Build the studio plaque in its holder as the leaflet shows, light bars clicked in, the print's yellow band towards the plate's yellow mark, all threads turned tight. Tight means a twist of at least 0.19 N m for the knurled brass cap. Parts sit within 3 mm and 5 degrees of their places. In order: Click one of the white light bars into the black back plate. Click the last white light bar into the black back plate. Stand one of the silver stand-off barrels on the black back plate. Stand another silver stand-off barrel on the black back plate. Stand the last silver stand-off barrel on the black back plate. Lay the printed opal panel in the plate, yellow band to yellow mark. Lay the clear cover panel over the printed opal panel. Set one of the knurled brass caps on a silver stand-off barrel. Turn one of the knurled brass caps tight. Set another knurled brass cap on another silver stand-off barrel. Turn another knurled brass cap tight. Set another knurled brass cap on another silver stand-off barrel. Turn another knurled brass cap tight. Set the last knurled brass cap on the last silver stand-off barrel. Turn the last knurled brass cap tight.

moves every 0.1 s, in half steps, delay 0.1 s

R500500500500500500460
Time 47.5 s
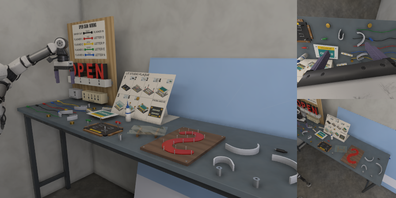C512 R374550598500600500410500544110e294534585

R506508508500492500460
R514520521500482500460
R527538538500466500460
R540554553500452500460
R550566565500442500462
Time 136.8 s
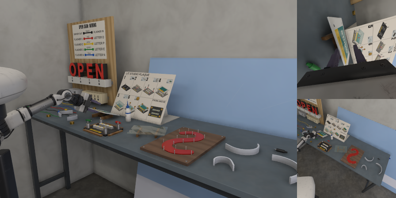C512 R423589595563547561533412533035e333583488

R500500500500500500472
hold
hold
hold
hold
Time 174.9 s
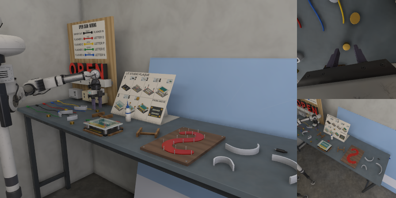C512 R412599634500600500558500581045e326554607

hold
R499510502
R499520504
R499526502
R500524500
R500514500
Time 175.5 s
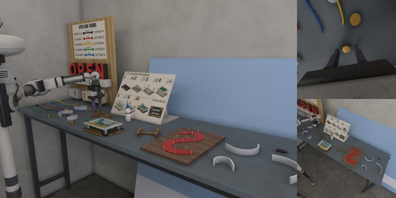C512 R412603634500600500559500581045e325556607

hold
hold
R500500500500500500460
R500500500500500500460
R500500500500500500460
R500500500500500500460
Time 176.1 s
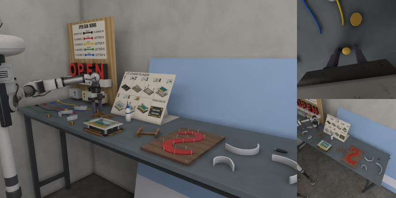C512 R412605634500600500559500581042e325557607

R500500500500500500473
hold
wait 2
R500474500e503478499
R501446498
R501418496500496500500
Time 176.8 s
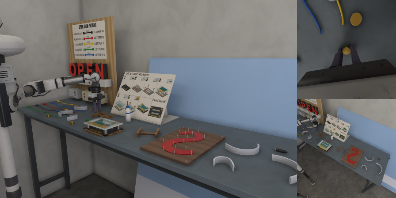C512 R412603634500600500559500581024e325555607

R504408489500488500500
R510424463500460500500e508456496
R519450437500430500500e504444493
R525476418500406500500e499446491
R527492410500396500500e505458491
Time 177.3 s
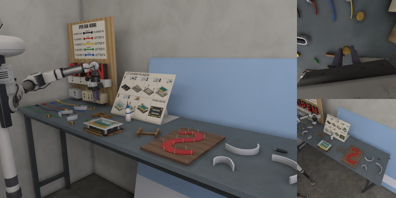C512 R414585627500600500535500593024e326544606

R527500404498392499500e511468493
R528502402497392501500e517472493
R527500404498390499500e521472492
R529500404500390500500e529484495
R529500404500390500500e532482493
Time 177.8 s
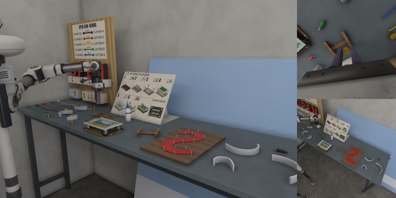C512 R420584603500600501446499584024e329535604

R529500404498392499500e535470488
R527500404498390499500
R527498406500390500500
R528500406500392500500e549500493
R527500410498396499500e552508494
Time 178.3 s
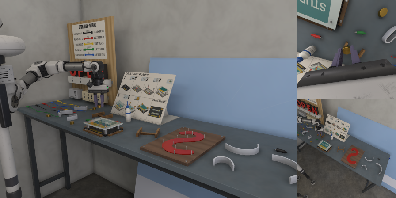C512 R427584579500600501400500505024e339527600

R523508421498408499500
R519514437500426500500
R511528459500454500500
R506538481500476500500
R501530496
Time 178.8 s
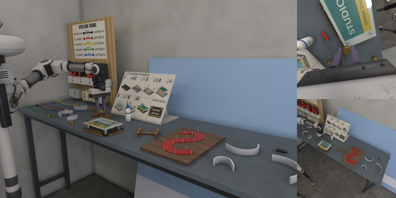C512 R432587561500600500421500439024e349526598

hold
hold
hold
R494502498501500498500
R490502497
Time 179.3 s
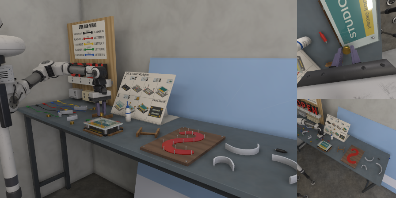C512 R433590560500600500423500436024e350528598

R492508498
R498512499
R500516500
R500512500500508500500
R500506500500548500500e498514506
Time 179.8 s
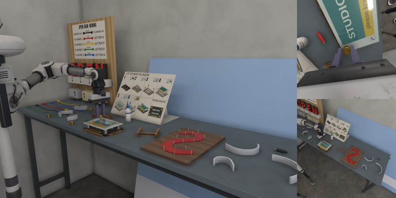C512 R431593560500600500423501436024e349529599

R500502500500592500500e502522507
R500502500500618500500
R500502500500624500500e503534509
R500502500500624500500
R500502500500624500500e502528507
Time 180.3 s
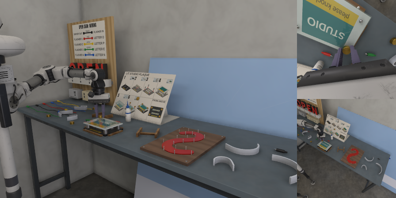C512 R431593560501600500400501505024e349535601

R500502500500624500500
R500502500500624500500e504528506
R500502500500624500500
R500502500501624498500e503522503
R500502500501624498500
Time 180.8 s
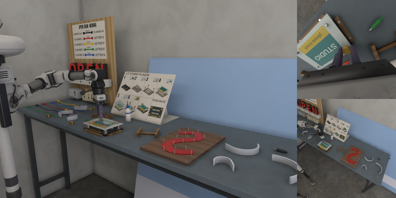C512 R431593560501600500458500591024e350542603

R500502500502624501500
R500502500502624501500e506522502
R502502501500624500500
R502502501501624498500e502514501
R502502501501624498500
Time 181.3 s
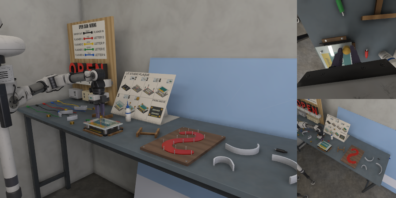C512 R431594560500600500568500573024e351548603

R500502500501624498500
R500502500503624499500e500498500
R501502498503624499500e496478499
R501502498500624500500e498486499
R500500500500624500500
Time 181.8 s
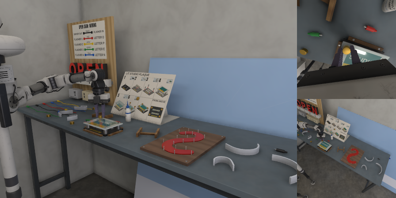C512 R431594560501600501597499474024e351549603

R500500500500624500500e504520501
R500500500500624500500e500502500
R501502498500624500500e496480499
R500502500502624501500
R500502500502614501510e502506501
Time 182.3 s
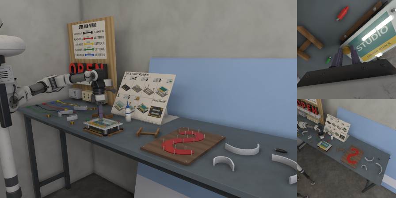C512 R431594560501600500522500402024e352549603

R500502500500554500509
R500502500500484500500
R500502500500422500500e496484499
R500500500500390500500
R499498502500374500500e494476498
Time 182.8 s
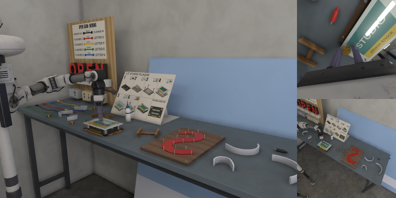C512 R431594560501600500519500402033e352549603

R499498502500372500500
R499500502500370500500e494476498
R500500500498372499500e495474496
R500500500498372499500
R498500499498372499500e493472496
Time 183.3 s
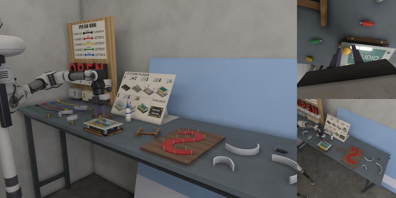C512 R431594560501600500596499474033e350543603

R498500499500372500500
R501500498500372500500e498468493
R501500498499372502500
R500500500498372499500e497466491
R500500500498372499500
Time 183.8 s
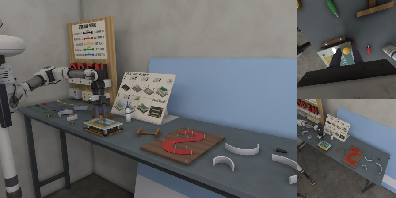C512 R431594560501600500566499575033e349536601

R500500500498372499500e495464490
R500500500498372499500e499492497
R500500500500370500500
R500500500500370500500e502504501
R500498500499372502500e501506503
